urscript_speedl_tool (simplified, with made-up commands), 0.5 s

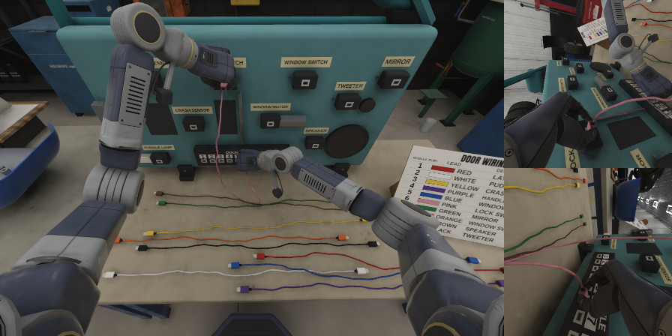R -19 576 535, -5 71 71, -100 0 -7, 3, tips 19 34 124, 16 61 125, 7 45 63, -10 43 56, -22 42 51. L -78 262 533, 0 73 68, -100 -1 1, 4, tips 16 -34 124, 16 -61 125, 7 -45 63, -10 -42 56, -22 -41 51. Base. Head 0 48. Camera 710, 0 74 67, 100 0 0

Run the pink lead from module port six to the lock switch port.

right: speedl(in_tool([-0.004, -0.003, 0.005, 0.02, 0.00, -0.18]), a=5)
right: rq_move(255)
right: set_thumb([0.000, 0.024, -0.013])
right: set_index([0.006, -0.026, -0.016])
right: set_middle([0.000, 0.000, 0.000])
right: set_ring([0.000, 0.000, 0.000])
right: set_little([0.000, 0.000, 0.000])
left: speedl(in_tool([-0.003, 0.002, 0.005, 0.03, 0.00, 0.03]), a=5)
left: rq_move(255)
left: set_thumb([0.003, -0.025, -0.014])
left: set_index([0.005, 0.026, -0.017])
left: set_middle([0.000, 0.000, 0.000])
left: set_ring([0.000, 0.000, 0.000])
left: set_little([0.000, 0.000, 0.000])
set_base([0.000, 0.000, 0.000])
set_head([0.00, 0.00])
